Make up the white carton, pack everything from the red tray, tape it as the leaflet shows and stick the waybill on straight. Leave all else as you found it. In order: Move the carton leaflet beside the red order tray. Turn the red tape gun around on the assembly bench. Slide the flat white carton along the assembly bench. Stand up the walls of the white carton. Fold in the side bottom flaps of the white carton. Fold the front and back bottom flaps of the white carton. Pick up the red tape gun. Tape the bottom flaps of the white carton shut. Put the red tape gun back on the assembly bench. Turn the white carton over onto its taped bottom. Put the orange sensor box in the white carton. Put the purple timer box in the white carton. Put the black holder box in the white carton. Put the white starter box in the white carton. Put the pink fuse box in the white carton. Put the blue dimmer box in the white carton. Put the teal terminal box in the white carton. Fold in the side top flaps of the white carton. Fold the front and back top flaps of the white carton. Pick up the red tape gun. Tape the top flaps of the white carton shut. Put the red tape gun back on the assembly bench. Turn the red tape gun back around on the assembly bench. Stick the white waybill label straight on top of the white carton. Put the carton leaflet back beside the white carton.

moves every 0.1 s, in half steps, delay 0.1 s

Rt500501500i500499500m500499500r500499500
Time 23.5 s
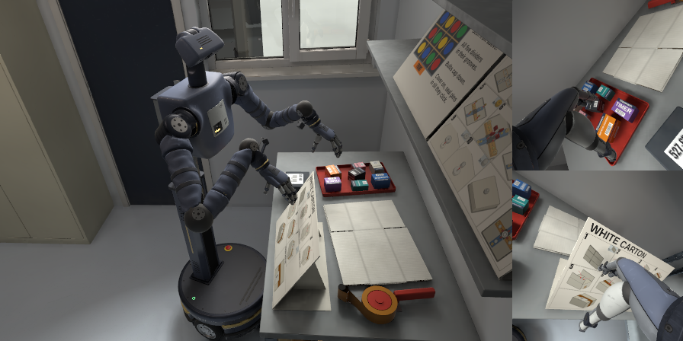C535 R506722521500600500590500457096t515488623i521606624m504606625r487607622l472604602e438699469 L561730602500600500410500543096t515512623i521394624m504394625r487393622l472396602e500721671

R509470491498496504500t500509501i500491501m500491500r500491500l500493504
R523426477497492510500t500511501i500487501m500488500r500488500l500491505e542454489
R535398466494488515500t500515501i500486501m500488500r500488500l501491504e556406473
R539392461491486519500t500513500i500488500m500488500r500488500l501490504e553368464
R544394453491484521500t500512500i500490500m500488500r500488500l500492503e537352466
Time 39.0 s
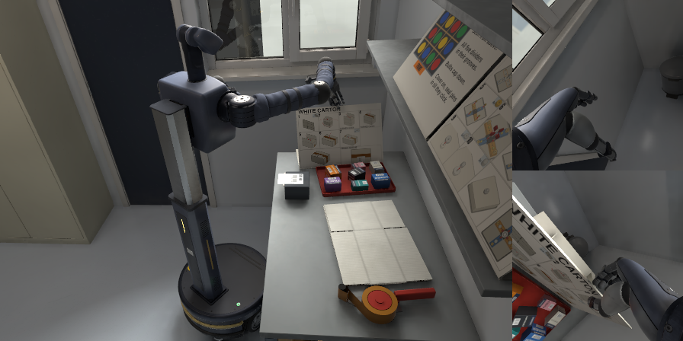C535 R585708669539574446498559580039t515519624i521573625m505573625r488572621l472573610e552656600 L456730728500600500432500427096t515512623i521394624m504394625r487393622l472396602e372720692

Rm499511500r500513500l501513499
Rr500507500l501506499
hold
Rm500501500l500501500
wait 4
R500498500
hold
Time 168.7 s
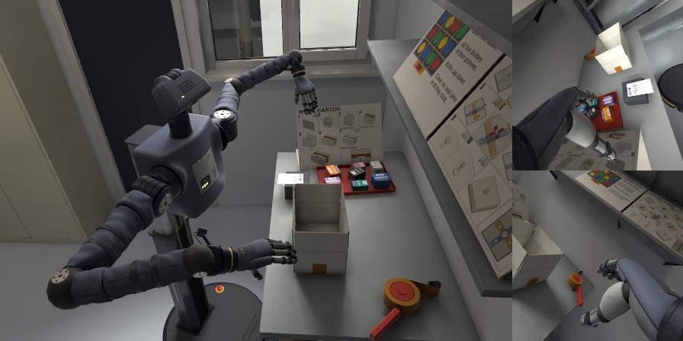C535 R490689404548587515583450524089t515495624i521599625m504599625r487599622l472599605e365671388 L546688630500600500471500596096t515512623i521394624m504393626r487393621l472396602e473663640

L498500500 B500500424
B500500429
B500500435
B500500442
L500500502 B500500448
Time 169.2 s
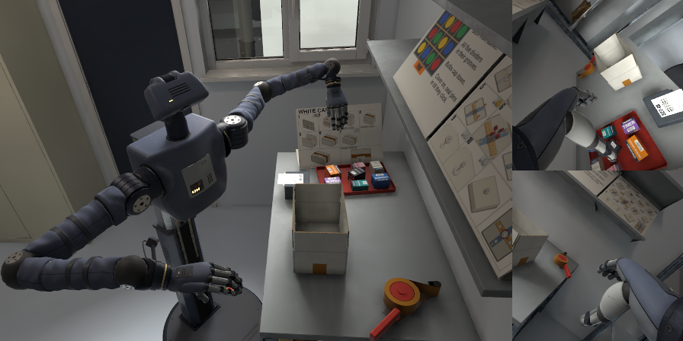C535 R455689388550587501587450500089t515495624i521599625m504599625r487599622l472599605e334671405 L571688589500600500499500600096t515512623i521394624m504393626r487393621l472396602e501663622

R502500502 B500500456
L500500502 B500500464
R502500500 B500500472
L499500504 B500500481
B500500491
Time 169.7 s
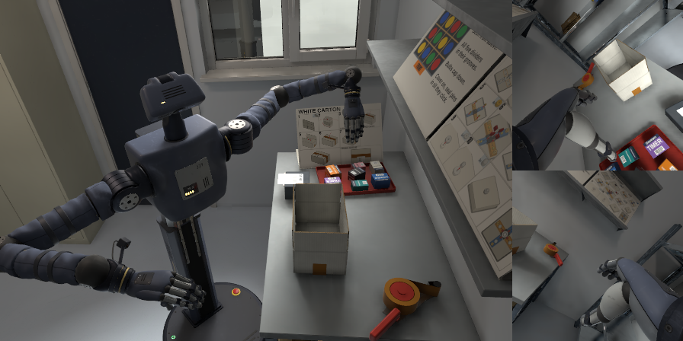C535 R439689385550587495586450490089t515495624i521599625m504599625r487599622l472599605e321670416 L578688570500600500512500599096t515512623i521394624m504393626r487393621l472396602e513663611

R502498500 L499500504
hold
hold
hold
hold
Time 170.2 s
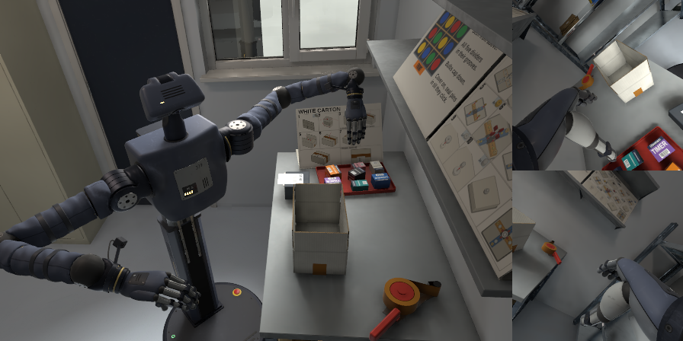C535 R438689384549587494586450489089t515495624i521599625m504599625r487599622l472599605e320669416 L579688569500600500512500599096t515512623i521394624m504393626r487393621l472396602e514663611

R500502500 L500502500
R500512500e500512500 L500512500e500512500
R500528500e500528500 L500528500e500528500
R500542500e500542500 L500540500e500540500
R500546500e500544500 L500544500e500544500
R500542500e500544500 L500542500e500544500
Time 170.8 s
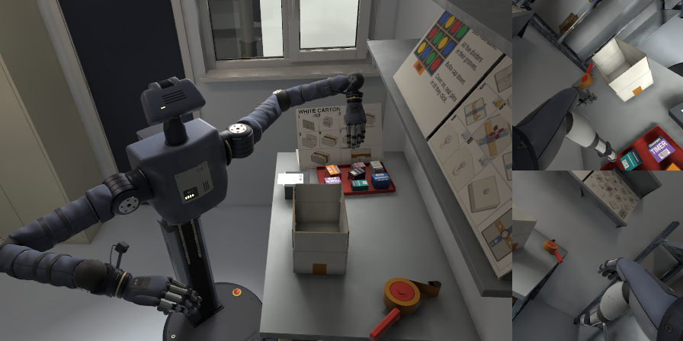C535 R439697384549587494586450489089t515495624i521599625m504599625r487599622l472599605e320677416 L579696569500600500512500599096t515512623i521394624m504393626r487393621l472396602e513671611

R500528500e500534500 L500530500e500536500
R500512500
L500502500
hold
hold
